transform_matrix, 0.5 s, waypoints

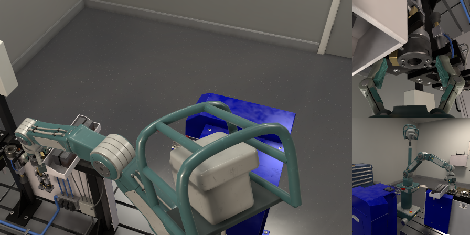R 667 -165 981, 28 -21 -93, 62 79 1, 61. Base. Camera -130 547 2109, 25 -67 -70, -94 -35 0
matrix: -0.735 0.616 0.284 0.667 0.578 0.788 -0.213 -0.165 -0.355 0.007 -0.935 0.981; gripper: 0.061
base: 0.000 0.000 0.000

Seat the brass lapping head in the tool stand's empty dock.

matrix: -0.734 0.616 0.286 0.646 0.578 0.787 -0.214 -0.149 -0.357 0.008 -0.934 1.028; gripper: 0.067
base: 0.001 0.000 0.000
